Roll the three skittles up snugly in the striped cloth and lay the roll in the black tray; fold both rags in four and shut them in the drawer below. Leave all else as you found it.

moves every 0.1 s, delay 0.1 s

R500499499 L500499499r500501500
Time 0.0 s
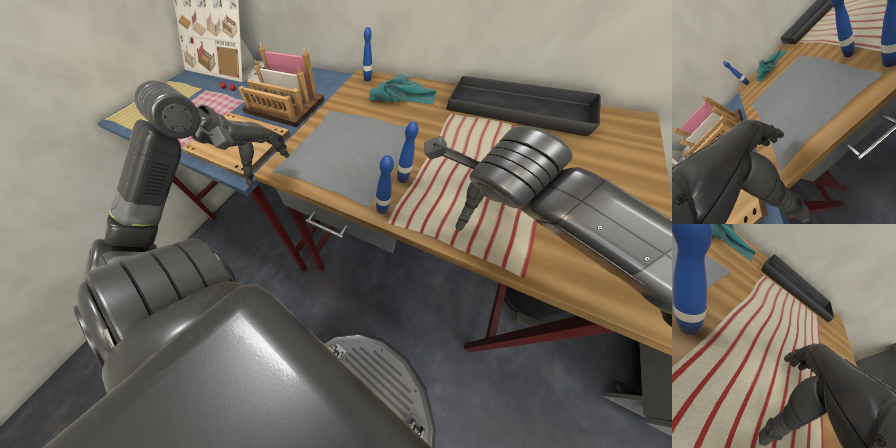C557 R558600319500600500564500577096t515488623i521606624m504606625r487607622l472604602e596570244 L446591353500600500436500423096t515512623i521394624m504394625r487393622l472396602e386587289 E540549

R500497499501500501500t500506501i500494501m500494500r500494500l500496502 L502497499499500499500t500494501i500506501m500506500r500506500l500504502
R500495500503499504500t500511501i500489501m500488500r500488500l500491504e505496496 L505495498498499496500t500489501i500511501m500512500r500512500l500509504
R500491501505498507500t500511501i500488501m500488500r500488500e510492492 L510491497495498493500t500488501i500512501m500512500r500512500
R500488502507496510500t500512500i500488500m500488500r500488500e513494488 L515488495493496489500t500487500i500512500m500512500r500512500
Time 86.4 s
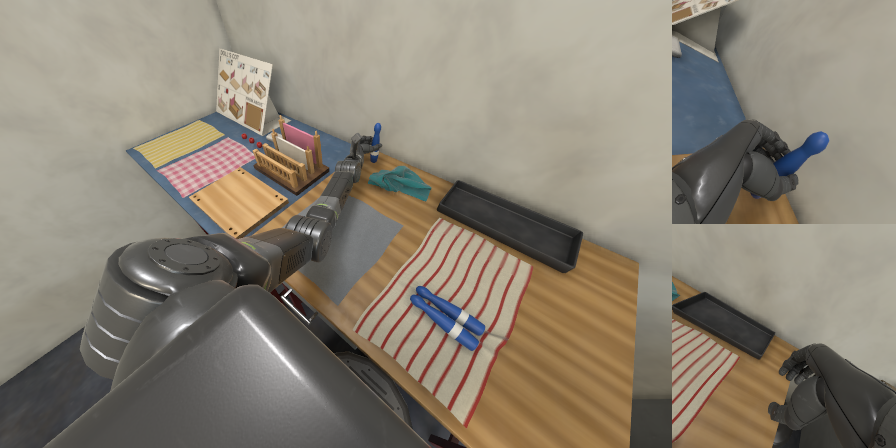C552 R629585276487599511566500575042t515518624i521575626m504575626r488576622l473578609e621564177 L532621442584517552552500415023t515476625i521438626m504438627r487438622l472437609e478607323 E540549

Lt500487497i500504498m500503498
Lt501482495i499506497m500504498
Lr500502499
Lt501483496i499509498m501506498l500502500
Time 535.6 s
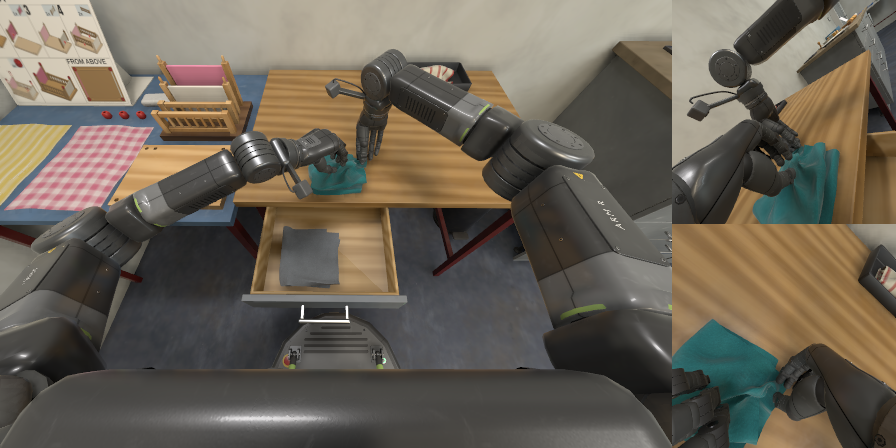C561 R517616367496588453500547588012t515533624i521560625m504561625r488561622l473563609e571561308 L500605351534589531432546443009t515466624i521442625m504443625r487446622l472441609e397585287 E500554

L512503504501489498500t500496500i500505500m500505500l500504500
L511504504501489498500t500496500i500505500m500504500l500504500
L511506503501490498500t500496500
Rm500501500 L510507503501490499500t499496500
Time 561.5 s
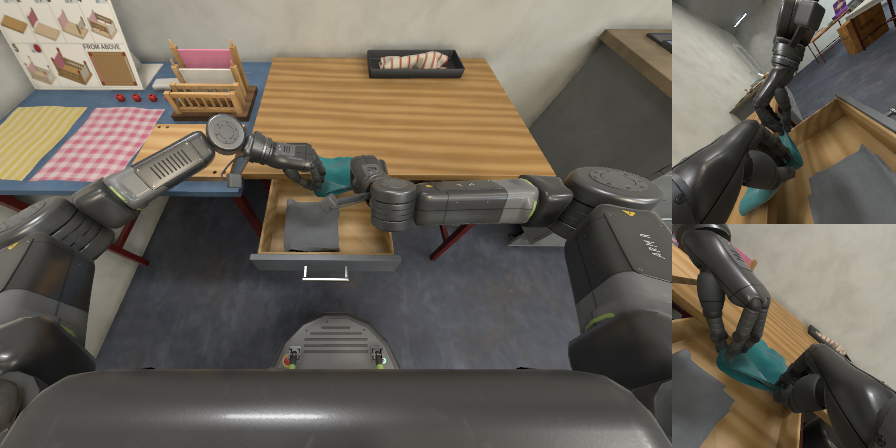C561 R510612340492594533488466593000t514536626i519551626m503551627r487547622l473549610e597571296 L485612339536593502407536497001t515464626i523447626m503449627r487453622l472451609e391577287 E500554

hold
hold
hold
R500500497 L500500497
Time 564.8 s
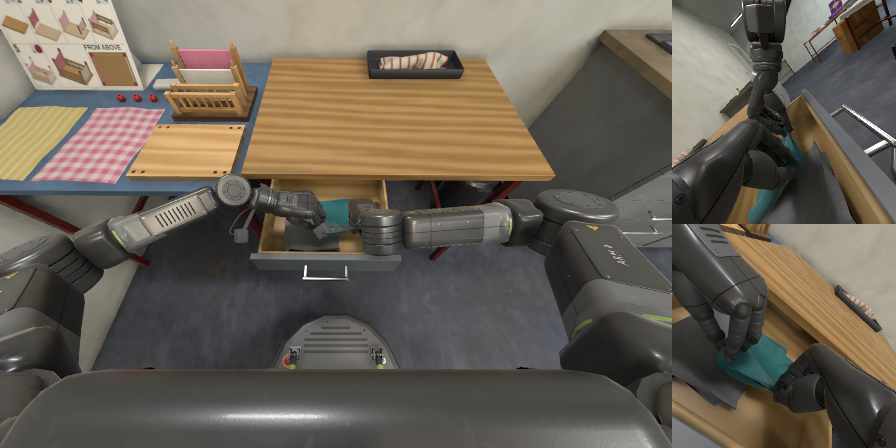C561 R510633321496600504494496600000t514536626i519551626m503551626r487547622l473549610e593581293 L485632320536593502407536497001t515464626i523448626m503449628r487453622l472451609e385586275 E500554

R500511495496500500500e499501500 L500507495
R500511496497500500500 L500507496
R500509497497500500500 L500506497
R500506498 L500505497
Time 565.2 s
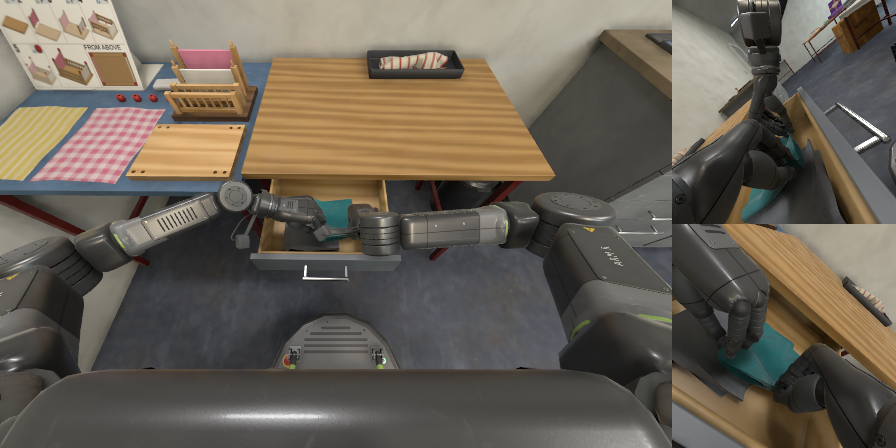C561 R510638319496600498494501600000t514536626i519551626m503551626r487547622l473549610e593582293 L485635319536593502407536497001t515464626i523448626m503449628r487453622l472451609e385586274 E500554

R501503498 L500503498
R501501499
hold
hold
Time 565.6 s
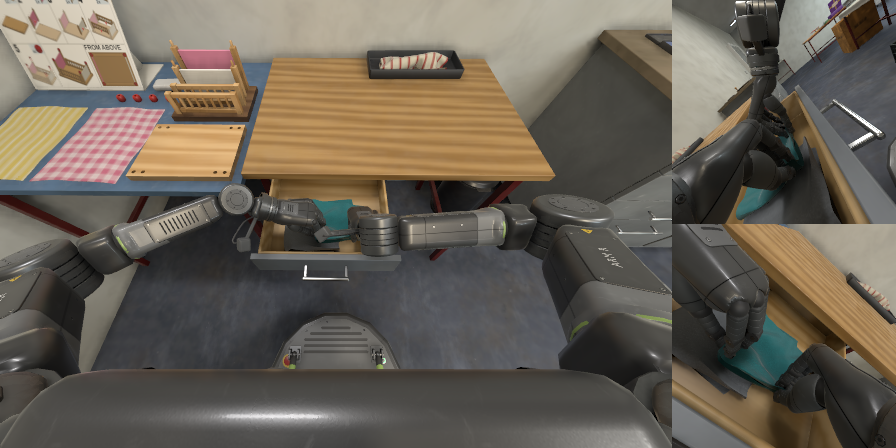C561 R510640318496600497494503600000t514536626i519551626m503551626r487547622l473549610e593583292 L485637318536593502407536497001t515464626i523448626m503449628r487453622l472451609e385587274 E500554

hold
Rt503521492i501489495m501495497r500502500l499502500 Lt502479493i498510497m501507496r500498500l500499500
Rt502509496i502503500m501504498r500510501l498508501 Lt501491496i498499499m501497498r500490501l499493501
Rt501494498i502512500m500513499r500514500l498519501 Lt500505498i499494498m501487498r500486500l499482501
Rt501489499i501515500m500516499r500515500l501519499 Lt500511499i499486500m501488499r500485500l500480500
Rt500486500i500514499m500514500r501510499l501514499 Lt500513500i499484500m500487499r501492499l501487499
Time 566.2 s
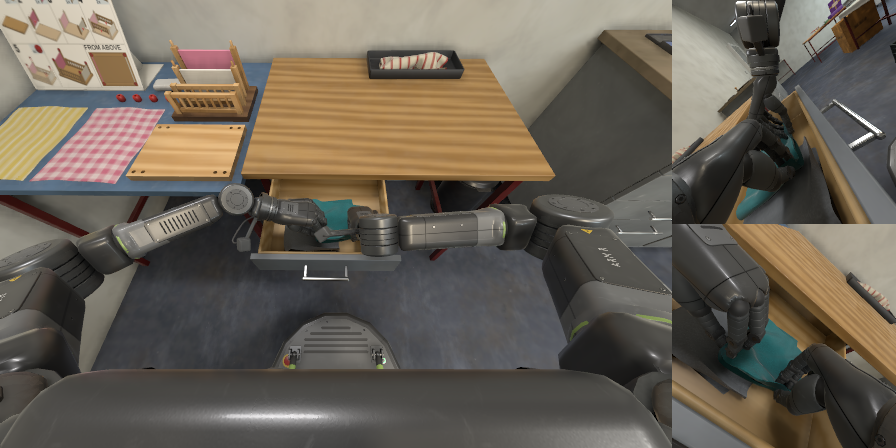C561 R510640318496600497494503600003t515538624i521556626m504556625r487556622l471558611e593583292 L485637319536593502407536497004t515464624i521445626m504444626r487445622l471443610e385587274 E500554

Rt500492500i500508499m500507500r500508500l501505499 Lt500508500i499490500r500491500l502494499
Ri500503500r500505500 Lt500502500r500494500
Lm500499500
Rm500499500
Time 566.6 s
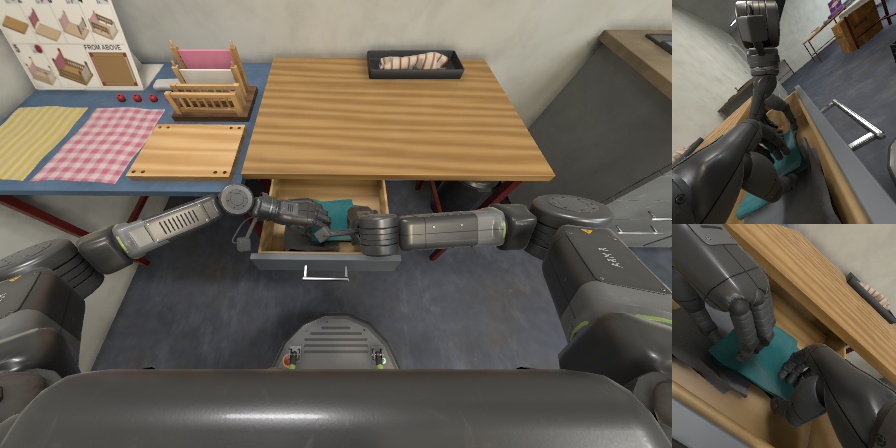C561 R510640318496600497494503600029t515525624i521569625m504569625r487568622l472571609e593583292 L485637319536593502407536497029t515475624i521431625m504431625r487432622l473429609e385587274 E500554

Ri500499500
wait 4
R500498499 L501497499
R500495499 L501495499
R500490499 L500490499
R501485500 L500486499
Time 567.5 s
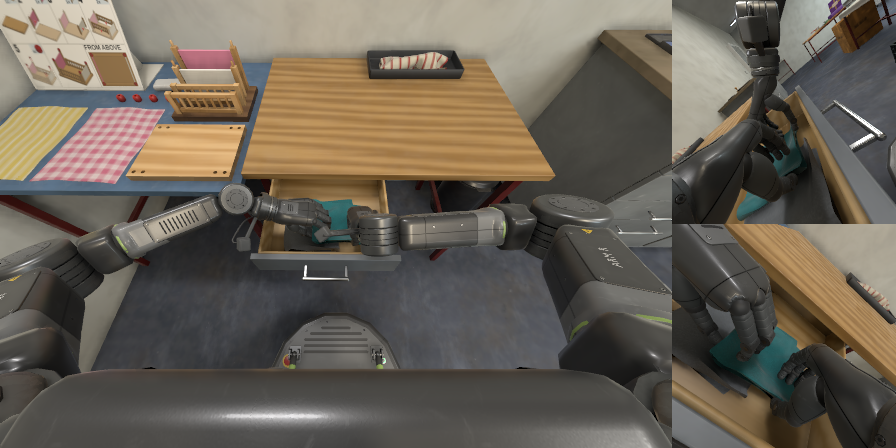C561 R510640318496600497494503600029t515525624i521568625m504568625r487569622l472571609e593583293 L485636318536593502407536497029t515475624i520431625m504431625r487431622l473429609e385587274 E500554

R501482500 L500483499
R501480500 L500481499
R501479500 L500480499
R501478500e500487506 L500480499
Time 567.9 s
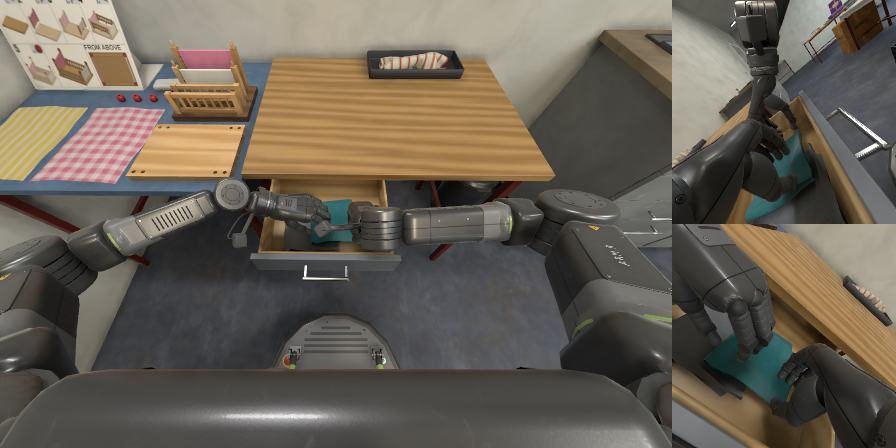C561 R511634319496600497494503600029t515525624i521568625m504568625r487569622l472571609e593580293 L485631318536593502407536497029t515475624i520431625m504431625r487431622l473429609e384584274 E500554

R501480499 L500482499
R500482500 L500483499
R500485500 L500486500
R500489500 L500490499
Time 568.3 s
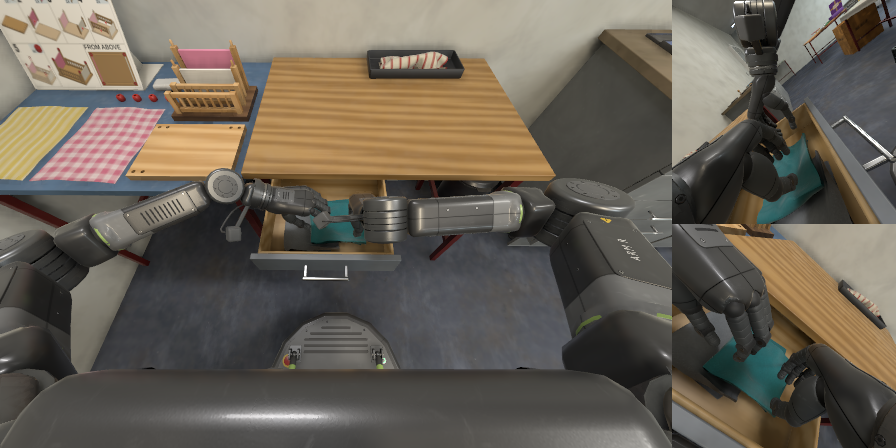C561 R511626319496600497494503600029t515525624i521568625m504568625r487569622l472571609e594576295 L485624318536593502407536497029t515475624i520431625m504431625r487431622l473429609e382581275 E500554

R501494499 L501493499
hold
hold
hold
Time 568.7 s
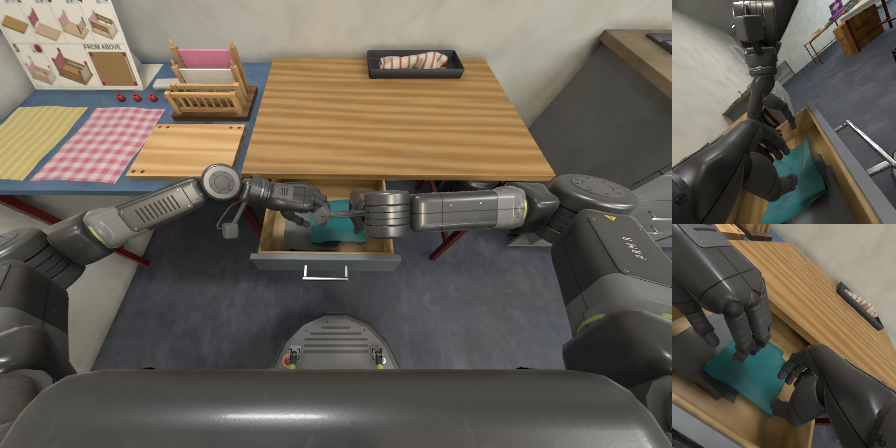C561 R511624319496600497494503600029t515525624i521568625m504568625r487569622l472571609e594575296 L485621318536593502407536497029t515475624i520431625m504431625r487431622l473429609e382580275 E500554

R500498499 L496493500
R500497499501500500500 L491484501
R500495498502500500500 L485474502e490484496
R500495498504501500500 L481469502e487481495
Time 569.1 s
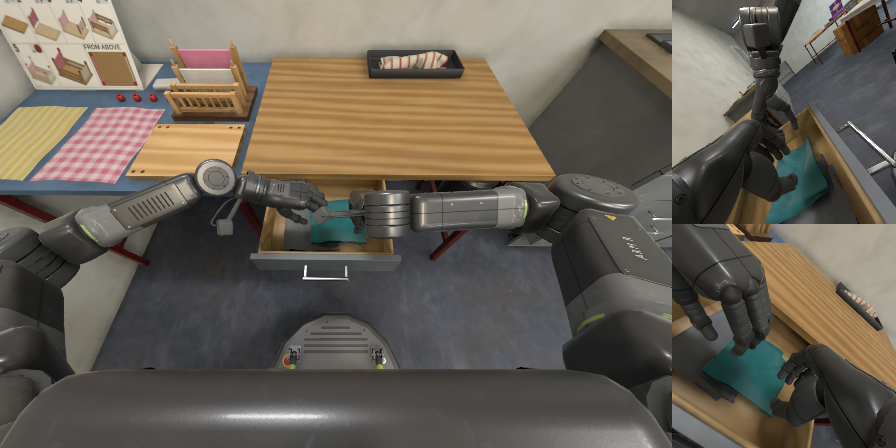C561 R511623319496600497494502600029t515525624i521568625m504568625r487569622l472571609e594575296 L483618319536593502407536497029t515475624i520431625m504431625r487431622l473429609e381579275 E500554

R500494497504501500500 L478471502499497501500
R500494498504501500500 L477477502497494502500
R500493498504501500500 L477482503496490503500
R500494498505501500500 L477485503495488504500
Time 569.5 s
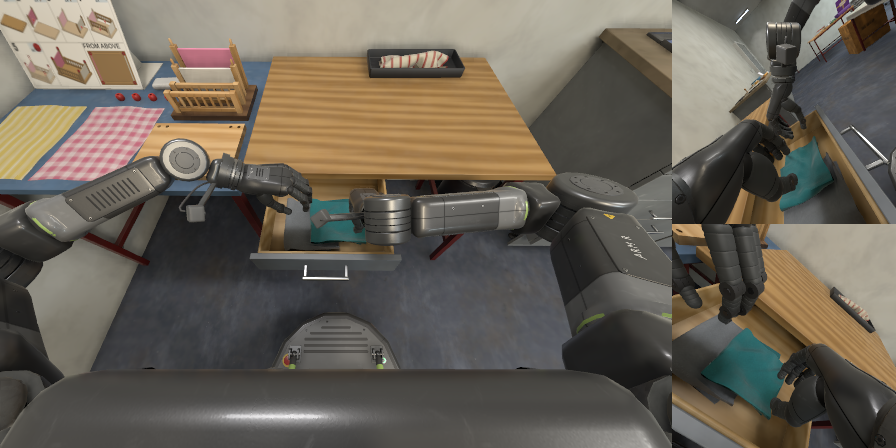C561 R511621318496600502495497600029t515525624i521568625m504568625r487569622l472571609e593575296 L474607320534594502406534492029t515475624i520431625m504431625r487431622l473429609e376572271 E500554

R500494497505501500500 L477488503494486505500
R501494498505501500500 L477489503493486505500
R501494498504501501500 L477490503494486504500
R501494498504501501500 L477491502494486504500
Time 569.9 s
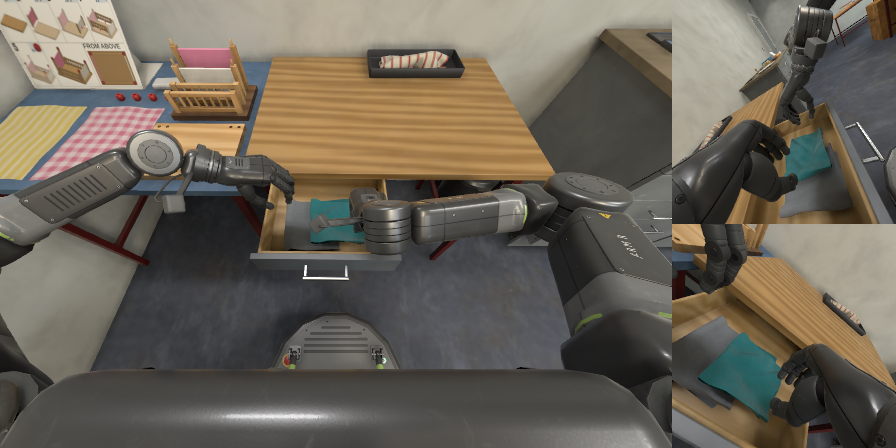C561 R511619318496600509496491600029t515525624i521568625m504568625r487569622l472571609e592575297 L465603321528596500408527472029t515475624i520431625m504431625r487431622l473429609e371566266 E500554

R501494497504501500500 L478491502494486505500
R500493497505501500500 L478493502494486505500
R500493498505501500500 L478494503494486505500
R500494498505501500500 L478495502494486505500
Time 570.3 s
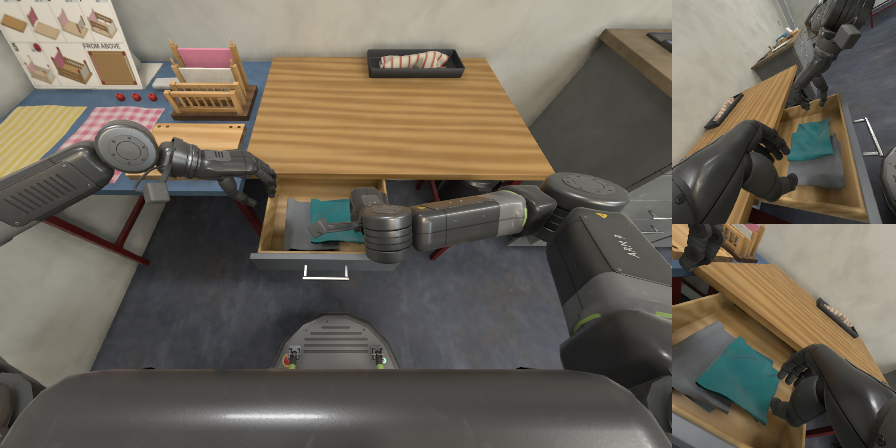C561 R510616318496599515498485599029t515525624i521568625m504568625r487569622l472571609e592575297 L456600322523597497413519454029t515475624i520431625m504431625r487431622l473429609e368561261 E500554

R500495498504500500500 L480496502494487504500
R501495498503500500500 L484497501495489504500
R501496498502500500500 L488498501497492503500
R501497499502501500500 L493498500498495502500
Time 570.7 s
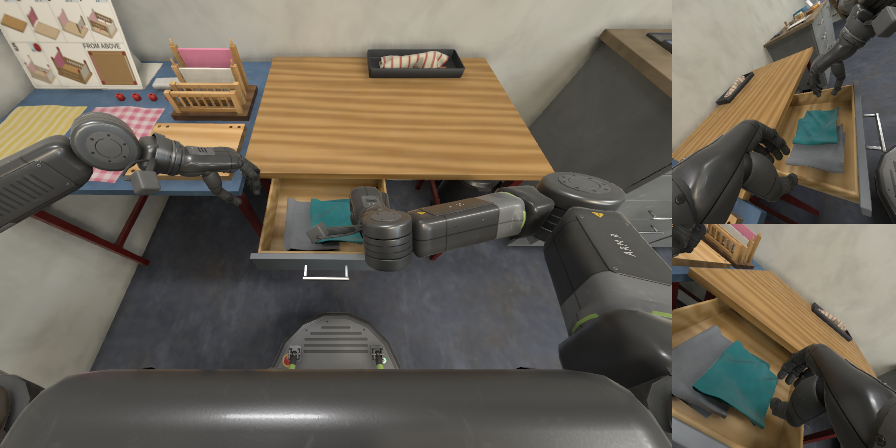C561 R510615317496598519498481598029t515525624i521568625m504568625r487569622l472571609e591575297 L448599323519598493422511439029t515475624i520431625m504431625r487431622l473429609e366558257 E500554

R501498499
hold
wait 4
L502499499
hold
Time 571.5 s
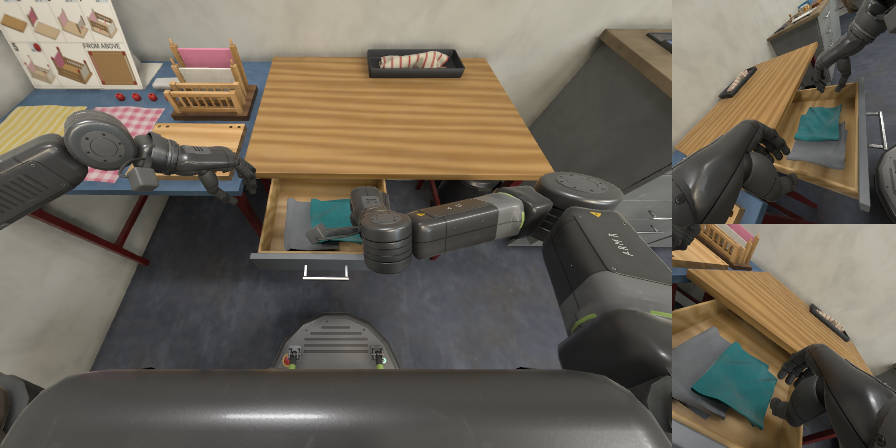C561 R510614317497598521499479598029t515525624i521568625m504568625r487569622l472571609e590576298 L446599323518598492423509436029t515475624i520431625m504431625r487431622l473429609e365558256 E500554

hold
hold
B499501500
B493506500
B481515500
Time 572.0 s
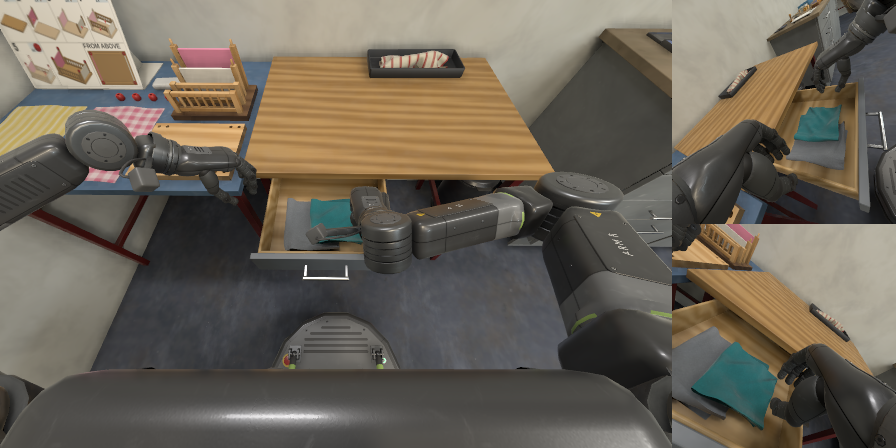C561 R510614317496598521499479598029t515525624i521568625m504568625r487569622l472571609e590576297 L447599323518598492423509436029t515475624i520431625m504431625r487431622l473429609e365558257 E500554

B469526501
B461533501
B459535501
B463531501
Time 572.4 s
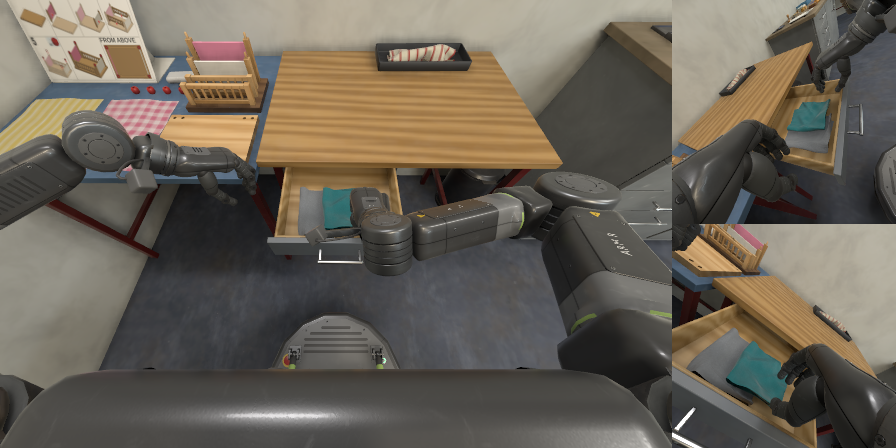C561 R510614317496598521499479598029t515525624i521568625m504568625r487569622l472571609e592576300 L446599323518598493423509436029t515475624i520431625m504431625r487431622l473429609e367557258 E500554

B472523501
B485512500
hold
hold
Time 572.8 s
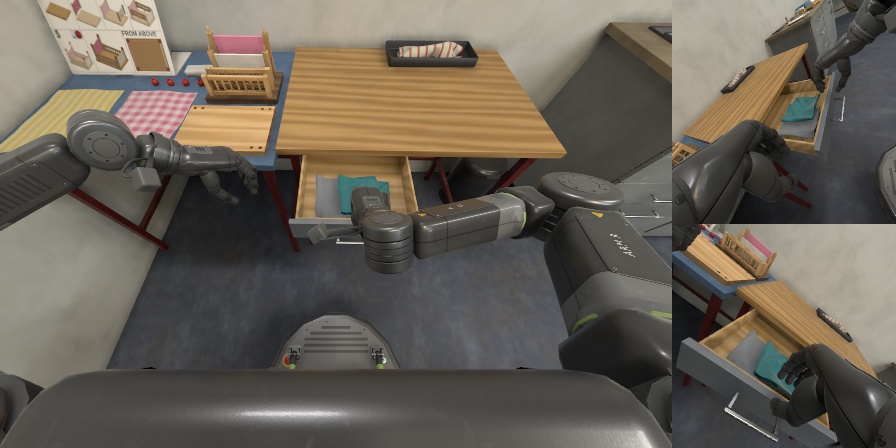C561 R511614318497598521499479598029t515525624i521568625m504568625r487569622l472571609e592576299 L448599324518598493423510436029t515475624i520431625m504431625r487431622l473429609e367558259 E500554

hold
hold
hold
hold
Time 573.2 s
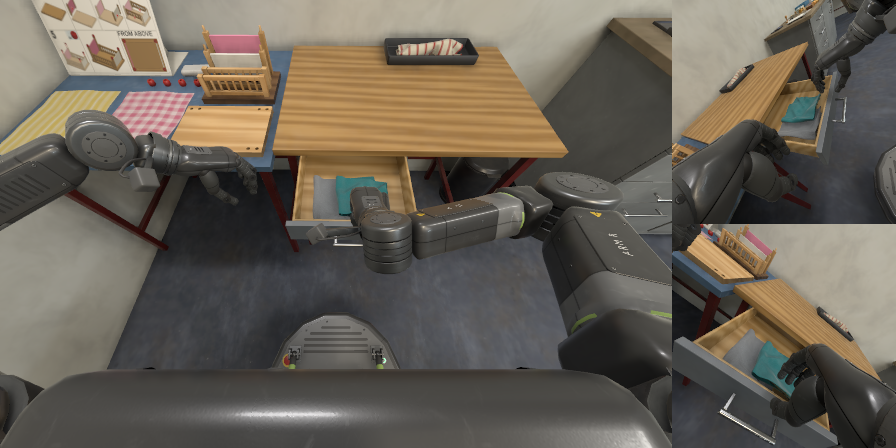C561 R510614317497598521499479598029t515525624i521568625m504568625r487569622l472571609e590576297 L447599323518598492423509436029t515475624i520431625m504431625r487431622l473429609e365558256 E500554

hold
hold
hold
hold
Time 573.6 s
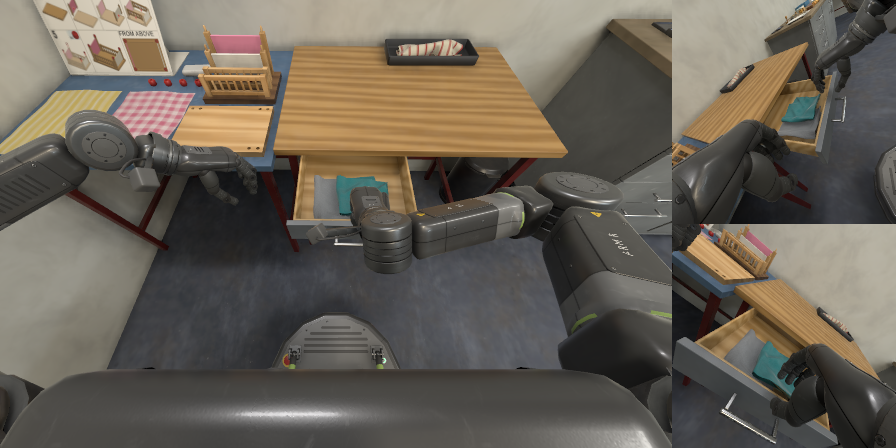C561 R510614317497598521499479598029t515525624i521568625m504568625r487569622l472571609e590576297 L447599323518598492423509436029t515475624i520431625m504431625r487431622l473429609e365558257 E500554

hold
R501500497502500500500
R501502494503500500500
R500505490506500500500
R500507487508501500500
